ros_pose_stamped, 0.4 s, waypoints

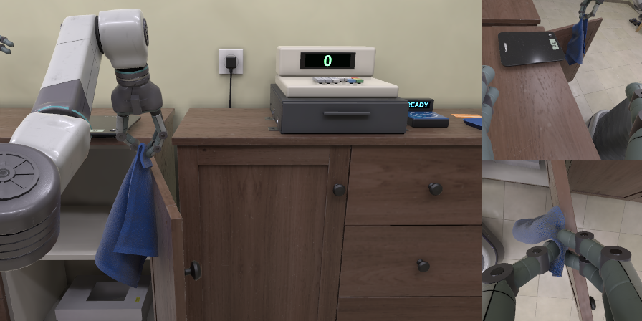R 626 -269 832, 23 19 -96, 81 -58 8, 0, tips 0 -10 145, 12 4 147, -12 6 145. L 519 322 1030, 28 -84 -47, -90 -40 17, 126, tips 0 75 145, 12 -74 147, -12 -74 147. Camera 191 -961 1060, 68 66 -30, 70 -72 0
right_pose: {position: {x: 0.6258, y: -0.2693, z: 0.8323}, orientation: {x: -0.876, y: -0.458, z: -0.145, w: 0.032}}
right_gripper: {position: 0.0000}
right_thumb: {thumb_x: 0.0000, thumb_y: -0.0099, thumb_z: 0.1449}
right_index: {index_x: 0.0115, index_y: 0.0038, index_z: 0.1473}
right_middle: {middle_x: -0.0115, middle_y: 0.0059, middle_z: 0.1451}
left_pose: {position: {x: 0.5186, y: 0.3218, z: 1.0297}, orientation: {x: 0.741, y: -0.431, z: 0.388, w: 0.337}}
left_gripper: {position: 0.1261}
left_thumb: {thumb_x: 0.0000, thumb_y: 0.0752, thumb_z: 0.1454}
left_index: {index_x: 0.0115, index_y: -0.0741, index_z: 0.1465}
left_middle: {middle_x: -0.0115, middle_y: -0.0741, middle_z: 0.1465}

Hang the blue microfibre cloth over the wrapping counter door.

right_pose: {position: {x: 0.7144, y: -0.3128, z: 0.7862}, orientation: {x: -0.879, y: -0.462, z: -0.115, w: -0.007}}
right_thumb: {thumb_x: 0.0000, thumb_y: 0.0214, thumb_z: 0.1239}
right_index: {index_x: 0.0115, index_y: -0.0247, index_z: 0.1296}
right_middle: {middle_x: -0.0115, middle_y: -0.0168, middle_z: 0.1322}
left_pose: {position: {x: 0.5186, y: 0.3218, z: 1.0293}, orientation: {x: 0.741, y: -0.431, z: 0.388, w: 0.337}}
